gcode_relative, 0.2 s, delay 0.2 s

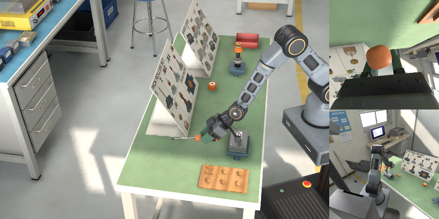R 573 -46 903, 67 -22 -71, 31 95 0, 33. Base. Camera 1055 1266 2142, -19 -77 -61, -96 28 -5

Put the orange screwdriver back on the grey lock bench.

G91 G1 X0.4 Y0.1 Z-12.5 A0.0 B0.0 C0.0 S20.0
